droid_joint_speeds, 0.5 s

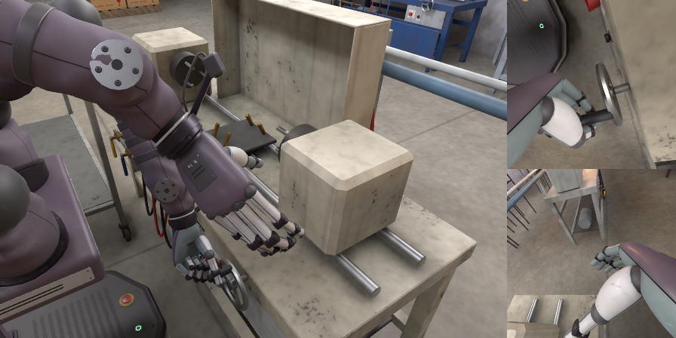R joints 32 -26 -2 128 128 -28 -62, 419 -467 972, 73 4 -68, -19 -95 -25, 114, tips 15 -24 137, 21 109 141, 4 109 141, -13 110 136, -28 111 118. L joints -49 65 3 102 29 7 128, 393 -316 634, 18 -89 -41, 24 -37 90, 0, tips 6 -40 136, 18 -42 136, 7 -39 68, -9 -35 60, -23 -34 54. Torso joints 367. Camera 175 -792 1301, 44 69 -57, 84 -54 0

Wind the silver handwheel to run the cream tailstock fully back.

[0.00, 0.00, 0.00, 0.00, 0.00, 0.00, 0.00, 0.00, 0.000, 0.000, 0.000, 0.000, 0.000, 0.000, 0.000, 0.000, 0.000, 0.000, 0.000, 0.000, 0.000, 0.000, 0.000, -0.05, -0.14, 0.14, 0.37, 0.15, -0.27, -0.04, 0.77, 0.009, 0.043, 0.003, -0.004, -0.042, 0.005, 0.000, 0.008, 0.023, 0.000, 0.003, 0.014, 0.001, 0.005, 0.012, 0.000]
